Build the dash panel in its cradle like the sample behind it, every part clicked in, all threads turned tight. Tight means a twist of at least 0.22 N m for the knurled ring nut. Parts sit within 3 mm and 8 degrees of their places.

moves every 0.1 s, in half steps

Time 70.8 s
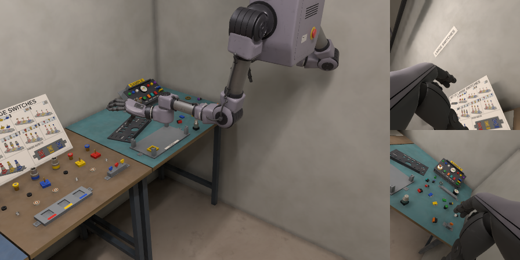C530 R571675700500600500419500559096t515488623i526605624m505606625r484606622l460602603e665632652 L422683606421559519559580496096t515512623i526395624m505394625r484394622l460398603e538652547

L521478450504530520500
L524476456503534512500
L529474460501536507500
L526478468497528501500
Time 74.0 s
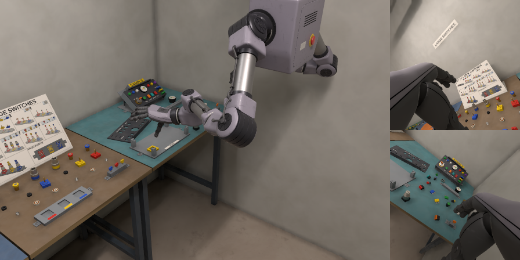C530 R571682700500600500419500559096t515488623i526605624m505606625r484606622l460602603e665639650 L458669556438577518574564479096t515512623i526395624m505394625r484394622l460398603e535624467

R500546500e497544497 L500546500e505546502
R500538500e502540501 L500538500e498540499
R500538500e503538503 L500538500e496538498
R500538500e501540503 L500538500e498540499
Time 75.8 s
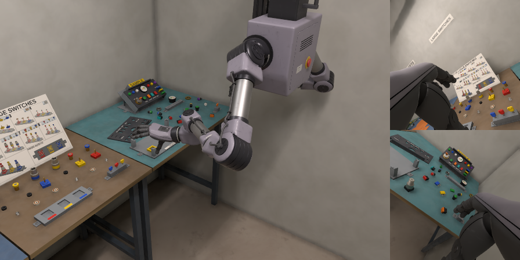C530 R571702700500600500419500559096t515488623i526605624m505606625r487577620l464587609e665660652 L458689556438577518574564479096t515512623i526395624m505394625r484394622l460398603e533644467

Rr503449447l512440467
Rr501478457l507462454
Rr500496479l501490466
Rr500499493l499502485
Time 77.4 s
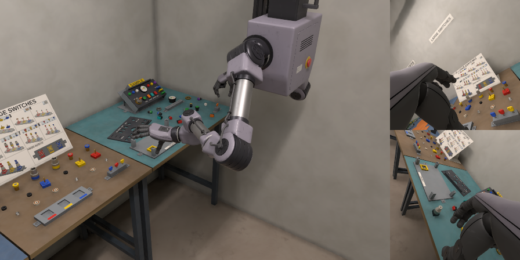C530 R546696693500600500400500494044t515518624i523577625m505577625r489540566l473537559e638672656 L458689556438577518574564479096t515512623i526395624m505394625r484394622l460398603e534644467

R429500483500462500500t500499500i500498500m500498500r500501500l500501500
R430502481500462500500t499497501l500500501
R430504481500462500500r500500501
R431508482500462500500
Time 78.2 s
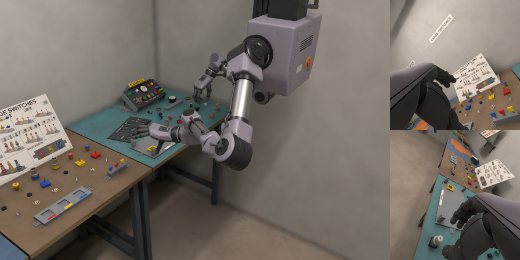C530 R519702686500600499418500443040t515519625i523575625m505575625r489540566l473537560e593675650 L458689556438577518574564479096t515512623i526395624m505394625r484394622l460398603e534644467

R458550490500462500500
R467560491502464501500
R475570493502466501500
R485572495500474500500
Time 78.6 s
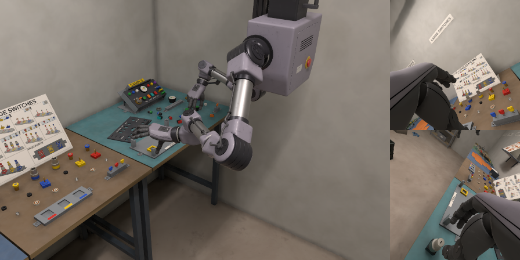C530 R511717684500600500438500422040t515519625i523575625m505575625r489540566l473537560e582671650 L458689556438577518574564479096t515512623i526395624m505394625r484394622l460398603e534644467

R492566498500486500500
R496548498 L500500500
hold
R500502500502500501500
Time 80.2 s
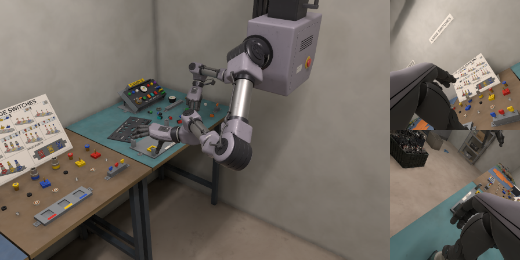C530 R511724698500600500465500406040t515519625i523575626m505575625r489540566l473537560e569657666 L458689556438577518574564479096t515512623i526395624m505394625r484394622l460398603e533644467

hold
R500500515500516500500
R501500531500530500500
R503500541500534500500
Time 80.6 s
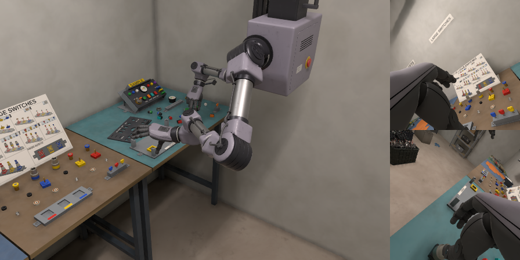C530 R511724702500600500452500412040t515519625i523575626m505575625r489540566l473537560e571657668 L458689556438577518574564479096t515512623i526395624m505394625r484394622l460398603e533644467

R501500536502532501500
R499500522502522501500
hold
hold
hold
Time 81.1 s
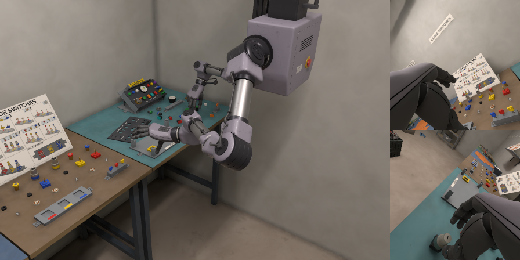C530 R511725706500600500441500419040t515519625i523575626m505575625r489540566l473537560e573658669 L458689556438577518574564479096t515512623i526395624m505394625r484394622l460398603e533644467

R498514499500496500500
R496528500498492499500
R496530500
R497526501t500503500i500498500m500499500
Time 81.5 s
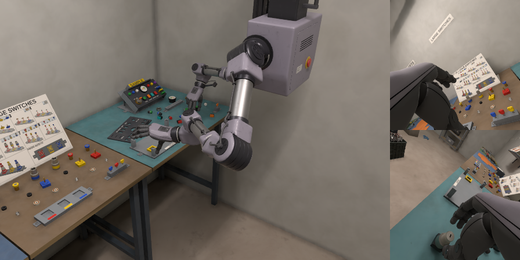C530 R510728706500600500444500417040t515519625i523575626m505575625r489540566l473537560e569654671 L458689556438577518574564479096t515512623i526395624m505394625r484394622l460398603e533644467

R501520498t500506500i499494500m500495500
R501514498t500509500i499491500m500492500
Rt500505500i499494500m500490500
Rt500505500i499494500m500495500
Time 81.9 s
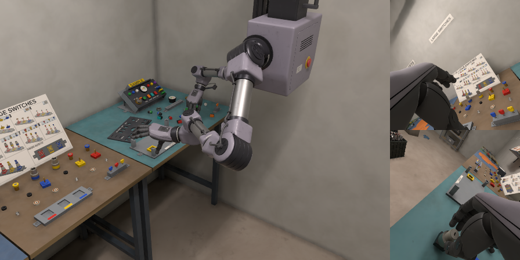C530 R510732706500600500444500417025t515527625i522567626m505567625r489540566l473537560e567651672 L458689556438577518574564479096t515512623i526395624m505394625r484394622l460398603e533644467

Rt500502500i500498500
Rt501506498i500496499m500499499r500500499l500500499
Rt500501500i500498500m500499500r500499500l500500499
Rt500503500i500495500m500496500r500500501l500501500
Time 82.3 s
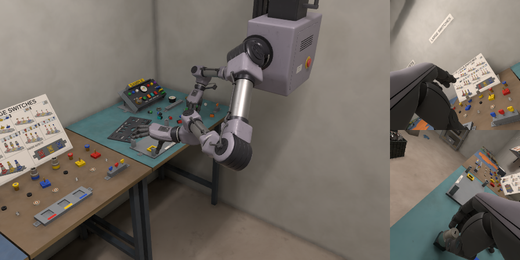C530 R510732706500600500444500417018t515530624i522563625m505564625r489540566l473537559e567652672 L458689556438577518574564479096t515512623i526395624m505394625r484394622l460398603e533644467

Rt500502501l500500501
Rt500502500i499494500m500496500r500501500
Rt500499500i500499500m500496501
Rm500496500
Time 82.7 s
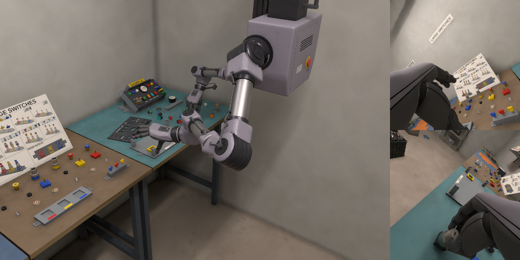C530 R510732706500600500444500417015t515529625i522560626m505560625r489540566l473538560e567652672 L458689556438577518574564479096t515512623i526395624m505394625r484394622l460398603e533644467

Rm500495500
Rt501507499i500495499m500498499l500500499
Rt501516496i499491498m500495498r500500497l500500498
Rt502522493i499489496m500492496l500500497
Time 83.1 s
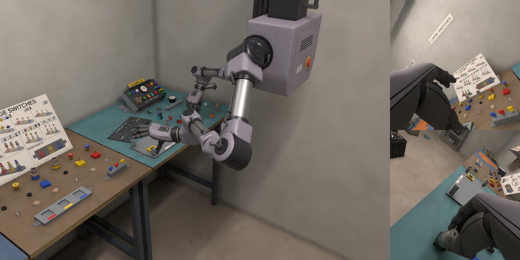C530 R510732706500600500444500417013t515530625i521559626m505558626r489541565l473538559e567652672 L458689556438577518574564479096t515512623i526395624m505394625r484394622l460398603e533644467

Rt501518494i499491496m500493496r500500497
Rr500500497l500500498
Rt502516495l500500498
Rr500500497l500500498
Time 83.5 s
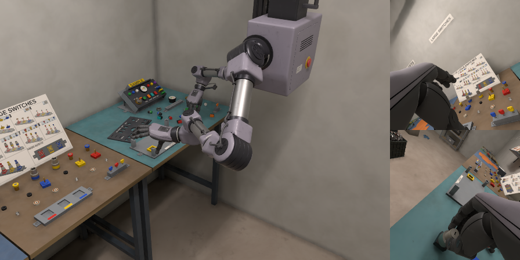C530 R510732706500600500444500417011t514531624i521559625m505558625r489541562l473538556e567652672 L458689556438577518574564479096t515512623i526395624m505394625r484394622l460398603e533644467

hold
Rr500501497l500500498
hold
R500494500
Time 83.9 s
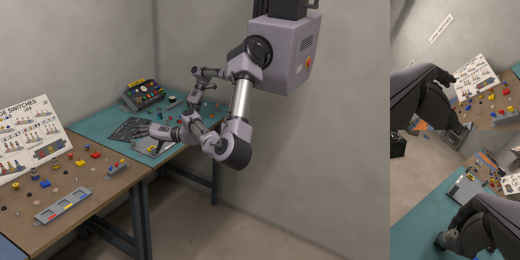C530 R510732706500600500444500417012t515531624i521559625m505557625r488541559l473538554e567652672 L458689556438577518574564479096t515512623i526395624m505394625r484394622l460398603e533644467

R500488500r500501498l500501498
R500484500
R499480502
R499472502t502517495i499490497r500501499l500501499
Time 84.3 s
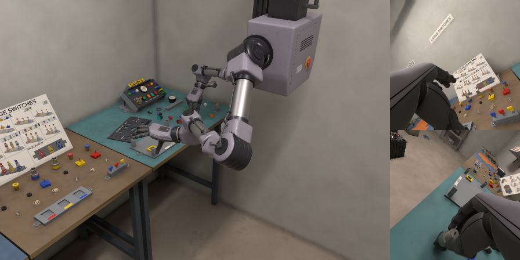C530 R510729706500600500444500417012t515531624i521559625m505557625r488542556l473538552e569654671 L458689556438577518574564479096t515512623i526395624m505394625r484394622l460398603e533644467

R502470501500502500500t503520493i499489496m500492496
R509478500500514500500t503522493i499487496m500491496l500501499
R519490498500530500500t503523491i499487495m500490495l500501499
R526496496500536500500t503523492
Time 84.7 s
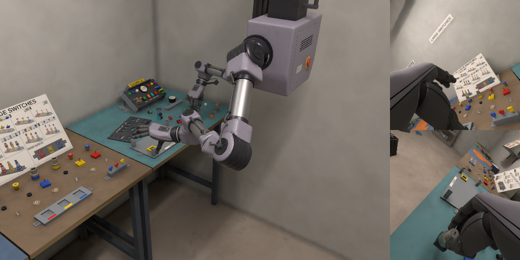C530 R511724706500600500438500422011t515532624i521559626m505557625r488543556l472539551e577661668 L458689556438577518574564479096t515512623i526395624m505394625r484394622l460398603e533644467

R530496496500538500500
R538494498500538500500
R546494497500538500500
R550494496500536500500
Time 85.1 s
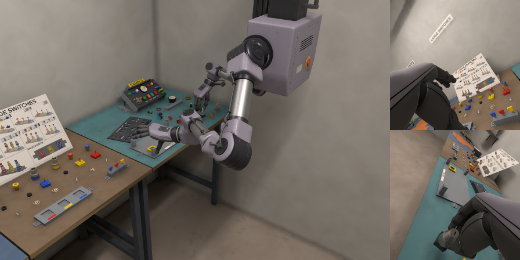C530 R519723705500600500418501443011t515532624i521559626m505557625r488543556l472540550e593671663 L458689556438577518574564479096t515512623i526395624m505394625r484394622l460398603e533644467

R553492495499536502500
R555490494499538502500
R555492494500538500500
R553492495500538500500
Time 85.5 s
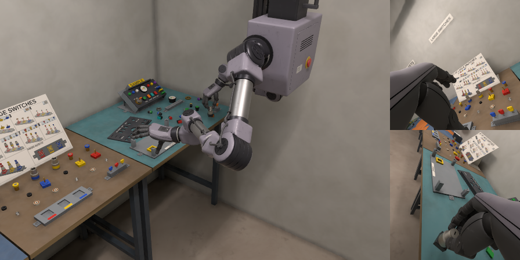C530 R531721704500600500405500468011t515532624i521559626m505557625r488543556l472540550e612675658 L458689556438577518574564479096t515512623i526395624m505394625r484394622l460398603e533644467

R553492495500536500500
R552492497500536500500
R548492496500538500500
R541494497500538500500
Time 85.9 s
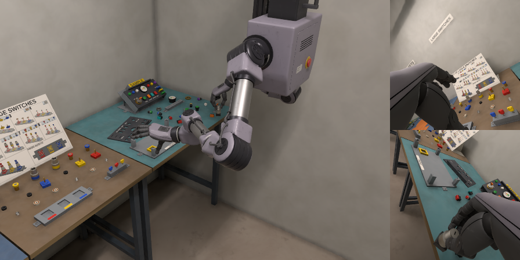C530 R542720704500600500400500495011t515532624i521559626m505557625r488543556l472540550e628676653 L458689556438577518574564479096t515512623i526395624m505394625r484394622l460398603e533644467

R532496497500538500500
R527496499500538500500
R521496498500534500500
R512498499501522498500
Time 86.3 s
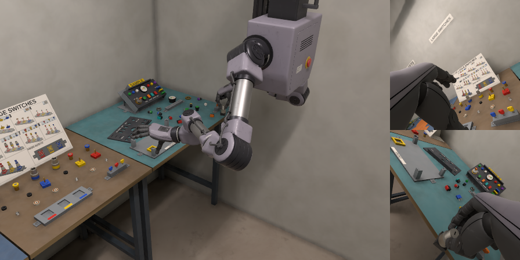C530 R549719703499600500403499523011t515532624i521559626m505557625r488543556l472540550e635676647 L458689556438577518574564479096t515512623i526395624m505394625r484394622l460398603e533644467

hold
hold
R500498500500500500500
hold
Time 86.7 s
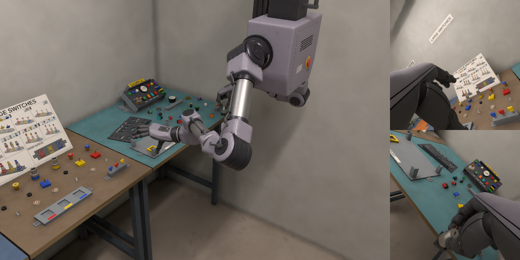C530 R550719703500600500405500530011t515532624i521559626m505557625r488543556l472540550e635676646 L458689556438577518574564479096t515512623i526395624m505394625r484394622l460398603e533644467

R500500500
hold
B500499504
Ri499486495m500491496 B500497511
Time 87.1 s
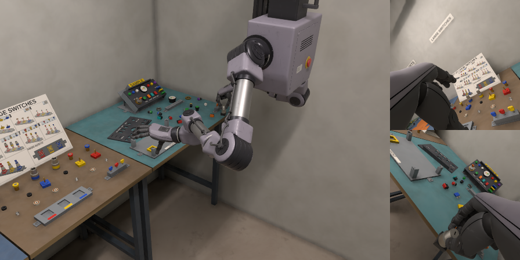C530 R549719703500600500404500529011t515532624i521559626m505557625r488543556l472540550e635676646 L458689555438577517574564479096t515512623i526395624m505394625r484394622l460398603e534644467

B500494519
B500491527
B500489535
B501487542
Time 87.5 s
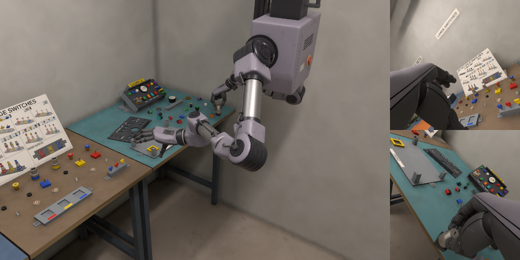C530 R540719702500600500402500520011t515532624i521559626m505557625r488543556l472540550e631676652 L463689547437577512575564486096t515512623i526395624m505394625r484394622l460398603e544644466

B501485549
B501483554
B501481561
B501479566
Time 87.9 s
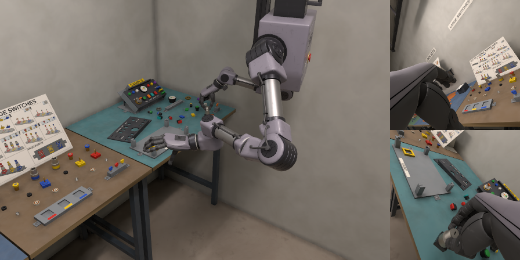C530 R526719699500600500400500506011t515532624i521559626m505557625r488543556l472540550e622676664 L472689534436577503577564497096t515512623i526395624m505394625r484394622l460398603e566643466

B501478570
B501477573
B502476579
B502475579
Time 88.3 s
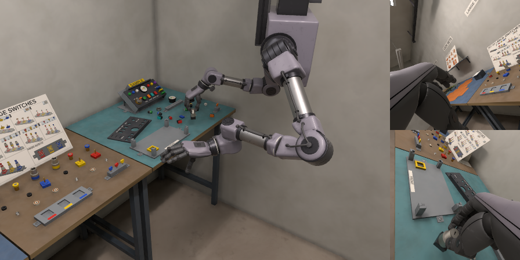C530 R502719689500600500402500481011t515532624i521559626m505557625r488543556l472540550e607676678 L491689516437577487575564516096t515512623i526395624m505394625r484394622l460398603e596643472

B502474583
B501474582
B502474585
B502474583
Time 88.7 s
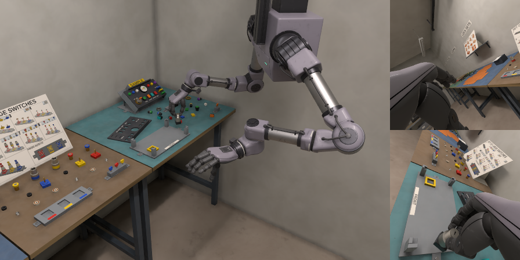C530 R482719674500600500410500457011t515532624i521559626m505557625r488543556l472540550e586676689 L515689503443577472569564534096t515512623i526395624m505394625r484394622l460398603e627643487

B502475581
B502475581
B502476579
B501477573
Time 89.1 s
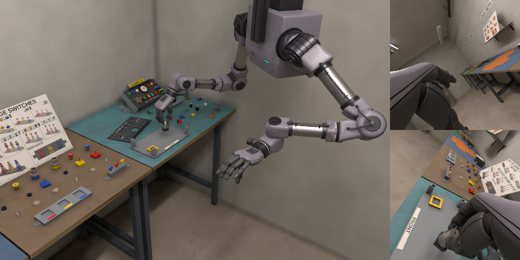C530 R467719655500600500423500437011t515532624i521559626m505557625r488543556l472540550e564676694 L540689497451577459558564550096t515512623i526395624m505394625r484394622l460398603e653643508

B501478568
B501480565
B501481560
B501483554
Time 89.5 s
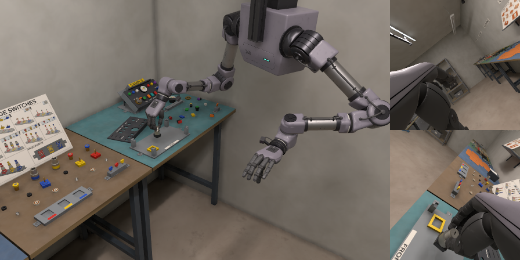C530 R459719638500600500436500423011t515532624i521559626m505557625r488543556l472540550e546676695 L560689496460577450548564560096t515512623i526395624m505394625r484394622l460398603e669643530

B501485548
B500488540
B500490533
B500492525
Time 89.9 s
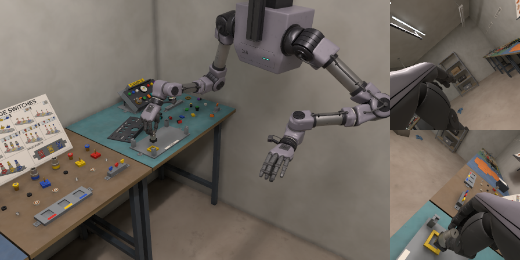C530 R455719627500600500445500416011t515532624i521559626m505557625r488543556l472540550e535676693 L572689498466577446541564565096t515512623i526395624m505394625r484394622l460398603e677644545

B500494518
B500497510
hold
hold
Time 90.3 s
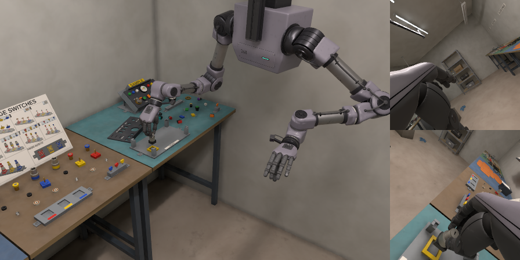C530 R455719624500600500447500415011t515532624i521559626m505557625r488543556l472540550e531676692 L575689498467577445539564566096t515512623i526395624m505394625r484394622l460398603e679644550

hold
hold
R499514502
R500530504
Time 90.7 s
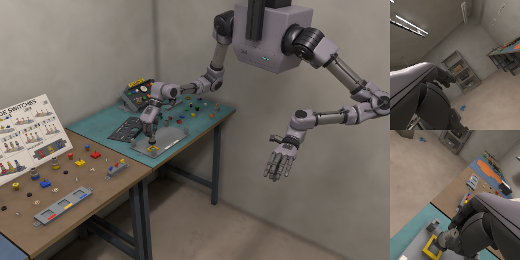C530 R455721624500600500447500415011t515532624i521559626m505557625r488543556l472540550e532676692 L574689498467577445539564566096t515512623i526395624m505394625r484394622l460398603e679644549

R501536507500502500500
R499530506
R498518504
hold
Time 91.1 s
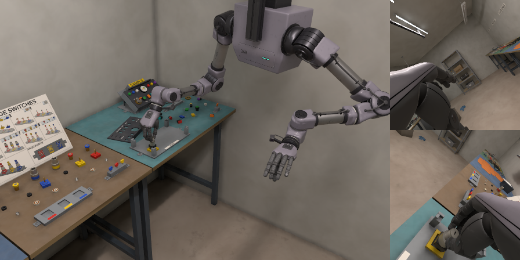C530 R455726625500600500447500415011t515532624i521559626m505557625r488543556l472540550e533677692 L575689498467577445539564566096t515512623i526395624m505394625r484394622l460398603e679644550

hold
hold
R502504501496496500500
R502510501492492498500t502522492i499485494m500492497
R501510503494492499500
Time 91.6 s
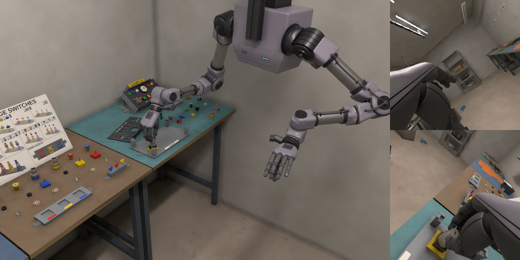C530 R455727625500600498448498414011t515532624i521559626m505557625r488543556l472540550e532676694 L575689498467577445539564566096t515512623i526395624m505394625r484394622l460398603e679644550

R499508502
R500508500500500500500
R503508499
R503508499
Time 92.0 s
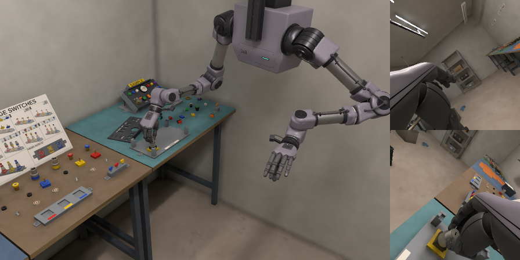C530 R454728626500600496450497413011t514532624i521558625m505558626r488543556l472540550e532676694 L574689498467577445539564566096t515512623i526395624m505394625r484394622l460398603e679644550

hold
hold
hold
R504498500
